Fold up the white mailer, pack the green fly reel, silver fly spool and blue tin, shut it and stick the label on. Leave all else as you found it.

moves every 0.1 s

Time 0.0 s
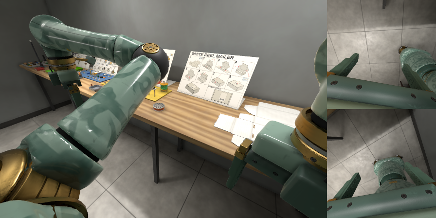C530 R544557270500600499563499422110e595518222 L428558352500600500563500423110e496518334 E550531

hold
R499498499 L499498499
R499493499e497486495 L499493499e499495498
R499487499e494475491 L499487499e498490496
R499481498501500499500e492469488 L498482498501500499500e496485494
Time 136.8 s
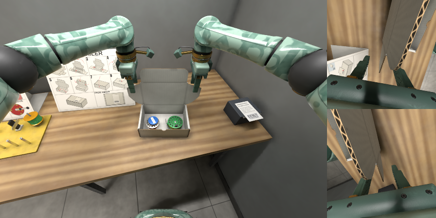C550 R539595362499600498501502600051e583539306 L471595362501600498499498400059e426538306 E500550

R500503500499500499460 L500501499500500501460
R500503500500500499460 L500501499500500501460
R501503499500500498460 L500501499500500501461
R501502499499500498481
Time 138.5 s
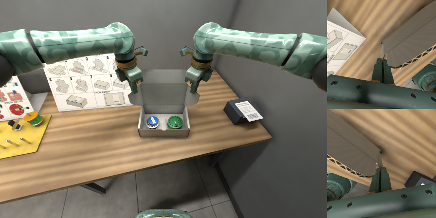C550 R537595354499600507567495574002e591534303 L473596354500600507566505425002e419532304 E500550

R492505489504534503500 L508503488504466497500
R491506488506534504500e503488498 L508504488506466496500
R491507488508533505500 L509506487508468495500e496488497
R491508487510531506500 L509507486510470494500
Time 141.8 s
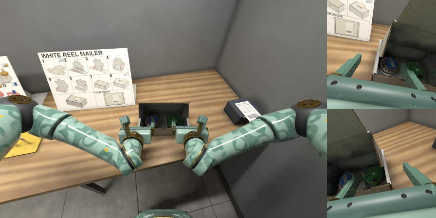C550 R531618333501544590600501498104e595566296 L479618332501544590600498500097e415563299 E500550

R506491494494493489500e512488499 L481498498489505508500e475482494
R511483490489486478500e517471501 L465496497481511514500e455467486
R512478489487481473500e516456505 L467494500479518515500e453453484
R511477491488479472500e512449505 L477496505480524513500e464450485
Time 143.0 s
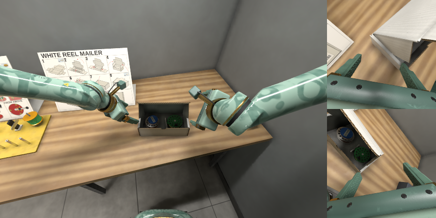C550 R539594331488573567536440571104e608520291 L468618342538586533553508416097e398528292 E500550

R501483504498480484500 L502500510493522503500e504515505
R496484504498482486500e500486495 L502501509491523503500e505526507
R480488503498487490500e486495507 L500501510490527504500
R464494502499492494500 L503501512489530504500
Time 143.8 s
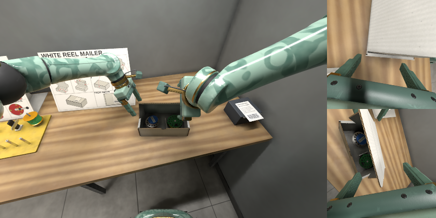C550 R521587333487578561501439579104e591511297 L473619351536592483488486402097e418544303 E500550

hold
hold
hold
L500500500
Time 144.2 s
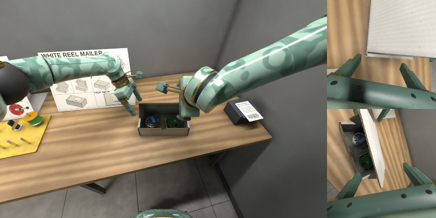C550 R520587333487578561501439579104e591512298 L473619352535592482487486402097e419544304 E500550

L500499499
R500500499 L499499499
hold
hold
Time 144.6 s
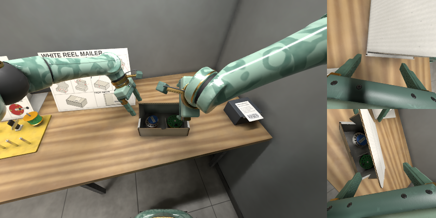C550 R520588333487578561501439579104e591512298 L473619352535592482487486402097e418544304 E500550

R501500500500500500460 L501500500
R500500499501500500460 L505501501
R500501499502500500460 L510504502500499500500e506509501
R500502499502500500460 L510510501e506515500
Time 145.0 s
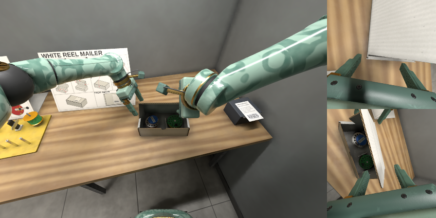C550 R520588333487577562501437578063e591512298 L475620352535592482487486402097e420545304 E500550

R500502500502500500460 L507514499
R499501500502500500468 L504511495
R499502499 L502507491
R500502499501499500500 L501506492
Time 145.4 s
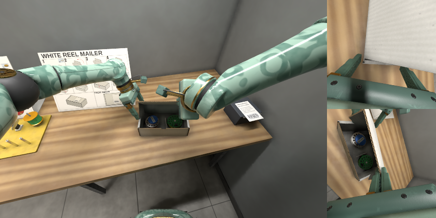C550 R520589333487576564501435576002e590513299 L477625350535592482488486402097e420549304 E500550

R500503499503499500500 L500508497
R500504498509500500500 L500507499
R500506497516500500500
R500508496522500500500
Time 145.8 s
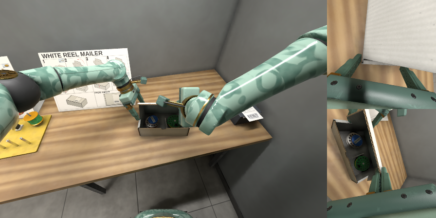C550 R520590332487564575500424565002e588516301 L477625350536591481488485402097e420550304 E500550

R499509496527500501500
R499509497529500501500e482555514
R498508498530500501500e493574508
R498508499530500501500e502581499
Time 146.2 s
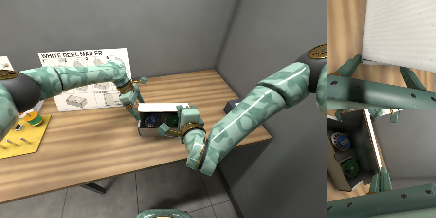C550 R520594330486529595500405530002e582537306 L477625350536591481488484402097e420550304 E500550

R498508499530500501500e505577491
R499509500530501501500e503567486
R499510500530501501500e500558483
R499509502529501501500e498549482
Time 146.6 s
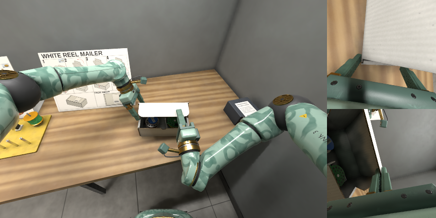C550 R520598330486488598500401487003e584565301 L477625350536591481488484402097e420550304 E500550

R499509502527501501500e496541483
R499506501517501500500e496525489
hold
R499499501501500501500
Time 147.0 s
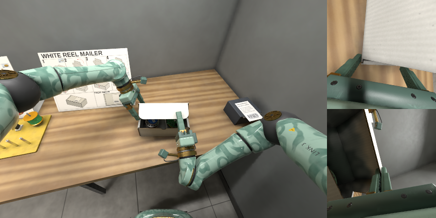C550 R520600330486469594499405468002e583575296 L477625350536591481488484402097e420550304 E500550

R499499501501500501500
hold
R499499501501500501540
R499499501501500501540
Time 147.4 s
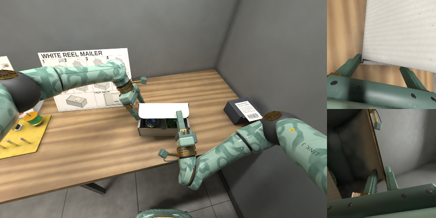C550 R520600330486468594500405468019e583576296 L477625350536591481488484402097e420550304 E500550

R499500501500501500540
R500500500500501500540
R500500500500500500540
R500500500500500500532
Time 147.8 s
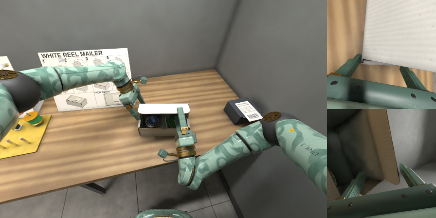C550 R520600330487468594500405467087e582576296 L477625350536591481488484402097e420550304 E500550

hold
hold
R499499501498500500500
R496498504486501500500e506492503
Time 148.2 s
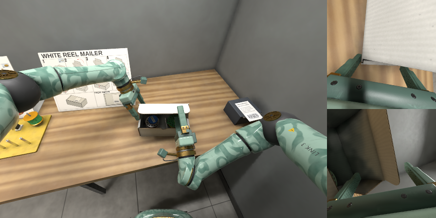C550 R519600331487471595500404471110e582576296 L477625350536591481488484402097e420550304 E500550

R492497506473502499500
R489497505466502499500
R488498503464501499500e504474510
R488498502464501499500e502473510
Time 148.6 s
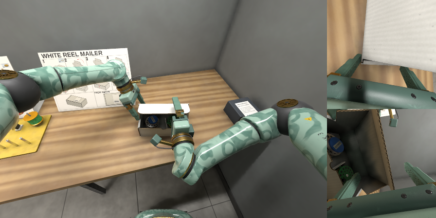C550 R515599333490519598499402519110e585568299 L477625350536591481488484402097e420550304 E500550

R488497502464502499500e500473510
R489498501465502498500e498473509
R489499500465502498500e496472509
R489500499464502498500
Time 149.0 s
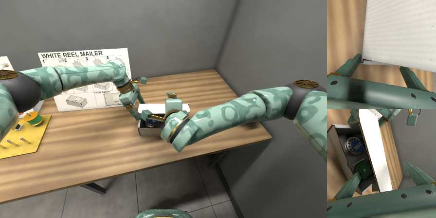C550 R511598333493559580498419559110e584556303 L477625350536591481488484402097e420550304 E500550

R490500499464501498500
R491501499464501498500
R491502499464501498500
R490503500464501498500
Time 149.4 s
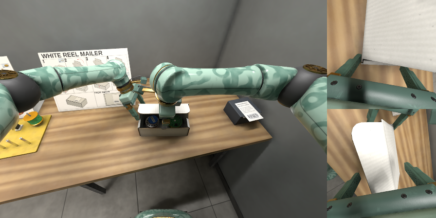C550 R506598333497594534499466594110e580548306 L477625350536591481488484402097e420550304 E500550

R491503500464501498500
R492503500465500498500
R491503501465500498500
R492502501467500498500
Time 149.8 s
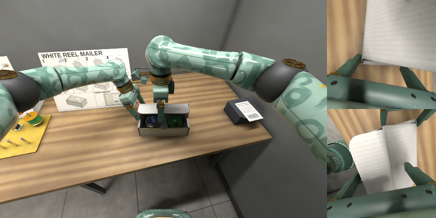C550 R503599333499600490499510600110e568546307 L477625350536591481488484402097e420550304 E500550

R492501501469500498500
R495500501478501498500
R497499501490501499500
hold
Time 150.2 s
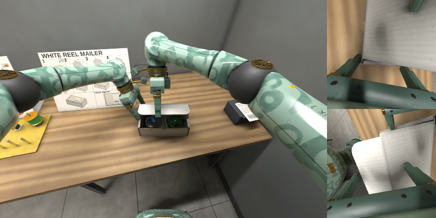C550 R500599333500591459499541591110e552546306 L477625350536591481488484402097e421550304 E500550

hold
R501501501500500500500
R501506503498501500500
R500511504497501500500
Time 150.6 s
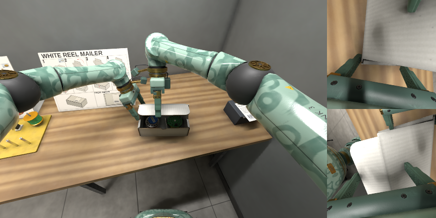C550 R500600334500591458500542591110e551546306 L477625350536591481488484402097e420550304 E500550

R500513503
R500516502502500500500
R500518505513500500500
R500517509523500500500
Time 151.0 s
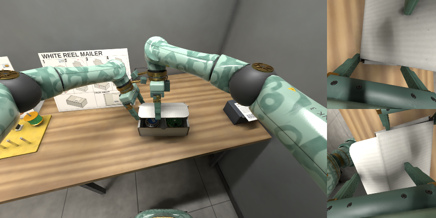C549 R500603335500596470499530596110e554548307 L476625351536592482489485402101e421550305 E500550

R500518512522501501500
R500519512515501501500
R500519510509501500500
R500518510506500500500
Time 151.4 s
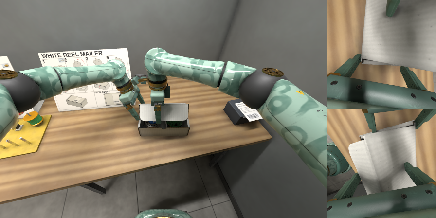C550 R500610339500599490500510599110e561551307 L477625350536591481488485402098e420550304 E500550

R500518512506500500500
R500517513506500500500
R500511508
hold
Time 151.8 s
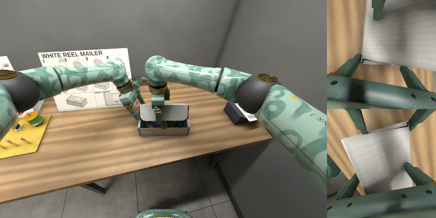C550 R500616343500600497500503600110e560554306 L477625350536591481488485402098e420550304 E500550

R500501501
hold
R500501500501500500472
R500502495502500500500
R500503490502500501500
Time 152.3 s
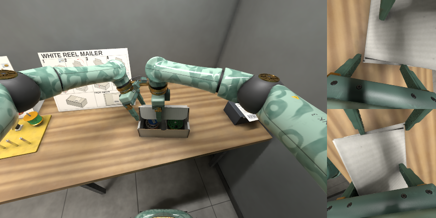C550 R501616343500600500501500600085e561554306 L477625350536591481488484402098e420550304 E500550

R499502488
R499500492499499500500
R498504495498499500500
R498509495497499500500
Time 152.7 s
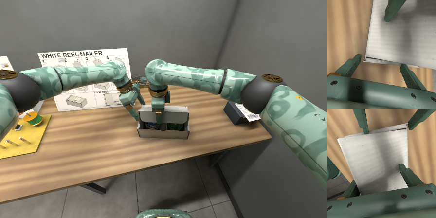C550 R501616341500600501501499600084e563554306 L477625350536591481488484402097e420550304 E500550

R498513495496499500500
R498514496495499500500
R499514497
R499513497
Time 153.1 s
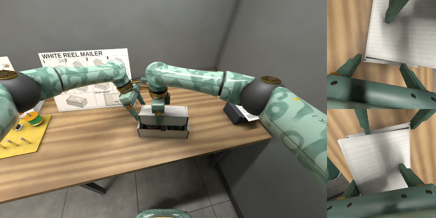C549 R500618341499600501501499600084e563556307 L477625351536592481488485402097e420550305 E500550

hold
hold
R499514497
R499516497
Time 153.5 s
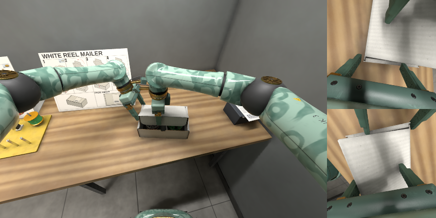C549 R500618341499600503501497600085e564556307 L477625351536592481488485402096e420550305 E500550

hold
hold
R499515497
hold
hold
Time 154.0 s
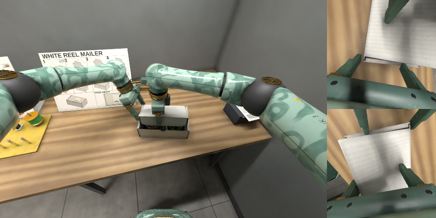C549 R500618341499600504501496600085e564556307 L477625351536592482488485402096e420550305 E500550

R498517497
R498519497
R499501502500500500507 L499502502500500500500
hold
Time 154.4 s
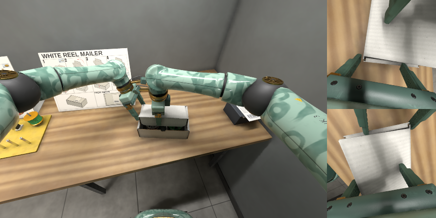C549 R500618341499600506501494600085e565556306 L477625350536591481488484402097e420550304 E500550

hold
L500501500
hold
R500502499498500500511 L500502500
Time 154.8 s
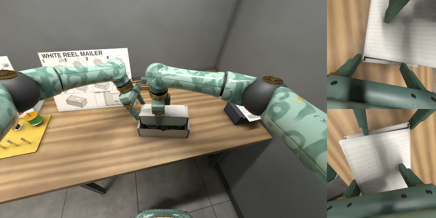C550 R500618341499600505502495600094e565556306 L477625350536591481488485402097e420550304 E500550

R500501497496501500500 L500504500
R500499495494503499500 L500507500
R500500496 L500508500
R500503497
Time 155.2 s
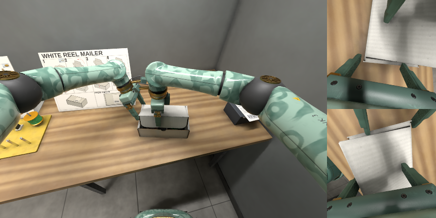C550 R500618340500600500504500600096e563555306 L477626351536591480488484402098e421551304 E500550

R500505498
R500506498
R500507497
R501508497
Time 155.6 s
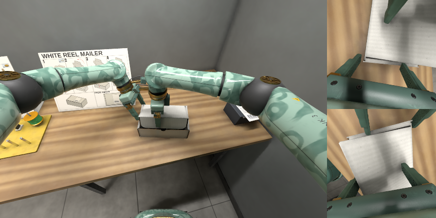C550 R500618340500600501504499600096e563556306 L477626351536591480488483402097e421551304 E500550

R501508497
hold
hold
hold
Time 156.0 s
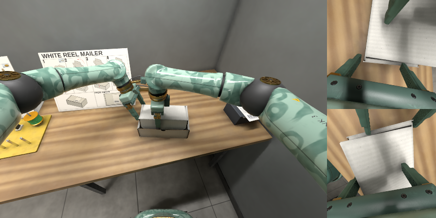C550 R500619339500600502504498600096e564556306 L477626351536591480488483402097e421551304 E500550

R500505494497501500514
R500506491
R500507491
R500507494
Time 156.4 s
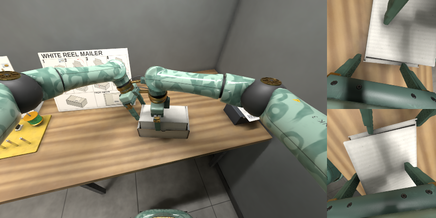C550 R500620338500600501505499600110e564556306 L477626350536591480488483402098e421551304 E500550

R500508494
R500506492497500500500
R499496481496500500500
R499487470495500500500
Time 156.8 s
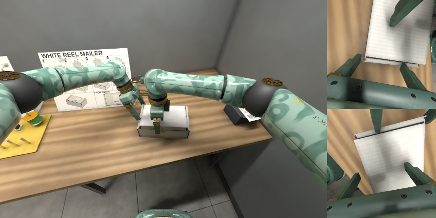C550 R500619332500600499505501600110e565557306 L477625350536591479488483402098e421551304 E500550

R499492472495500500500
R499506479495500500500
R499516488
R499517495
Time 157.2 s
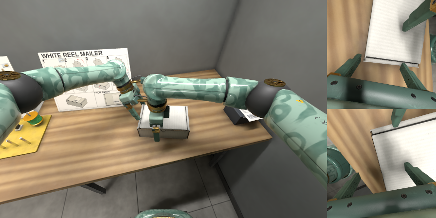C550 R500622325500600495505505600110e567557306 L477626350536591480488483402098e421551304 E500550

R500512498
hold
hold
hold
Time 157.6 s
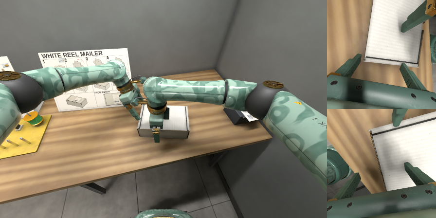C550 R500623325500600496505504600110e567558305 L477626351536591480488483402097e421551304 E500550

R502482499500500500460 L492483501503503501500
R506463502504499499460 L483461502504503501500
R522466513510497498460 L471455504507492498500
R539484523515495498461 L463467503509478495500e445474474
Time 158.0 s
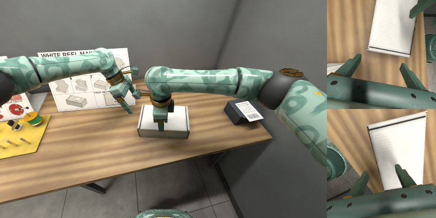C550 R506612328502600506503494600053e572551306 L468612351538592488494490401097e412543301 E500550

R549498530517494497500 L458482505510469493500
R550502532517494497500 L460490506510468493500
R550504532517495496500 L474496503506479496500
R550503531518495496500
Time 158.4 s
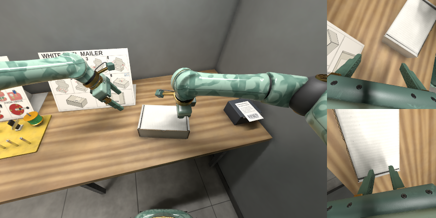C550 R524613340504596528495472596036e590552302 L455609353545588514529500404097e392538289 E500550

R551503532518494496500 L500500500
R547503530516495497500 L501500500
R529501518510497498500
R510500506
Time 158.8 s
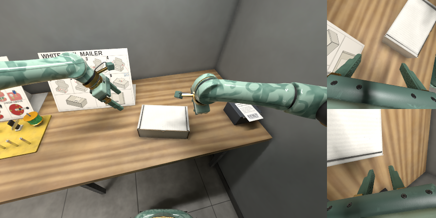C550 R542614351506587548486453587036e603555295 L455608353544589514529500404097e392538289 E500550

hold
hold
hold
R500499499501500500500
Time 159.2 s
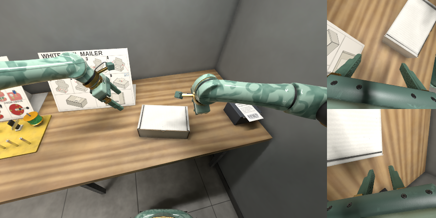C550 R542614351506587548486453587036e603555295 L455609353544589514529500404097e392538289 E500550

L500500499
L501500499
hold
hold
hold
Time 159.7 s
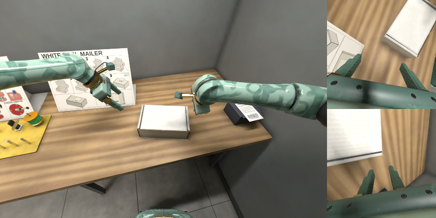C550 R542614351506587549486452587036e604555295 L455609353544589514529500404097e392538289 E500550

B499502496
B495509486
B489519470
B484528456
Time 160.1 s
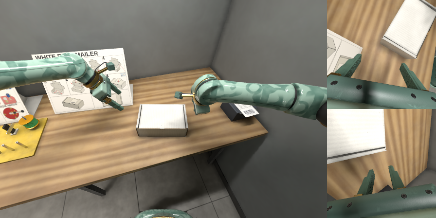C550 R542614351506587549486452587036e603555297 L455609353544589513529500404097e392538287 E500550

R499499498 B481535445
B479539438
B478540436
B479538439
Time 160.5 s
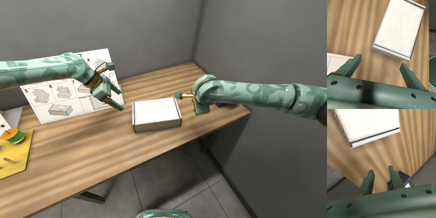C550 R542614351506587549486452587036e604555295 L455609353544589514529500404097e392538289 E500550

B481534446
B485527457
B490518472
B496508488
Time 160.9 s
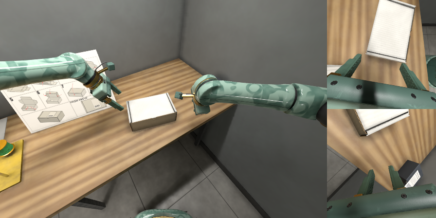C550 R542614351506587549486452587036e604555296 L456609353545588514529500404097e393538289 E500550

hold
L501500500
hold
hold
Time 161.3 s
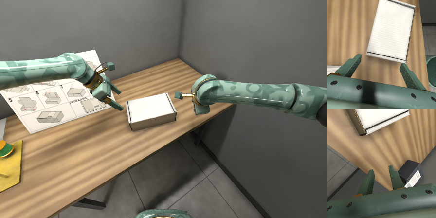C550 R542614351506587549486452587036e604555295 L455609353544589514529500404097e392538289 E500550

hold
hold
R521500512507498499500
R541500524515496497500
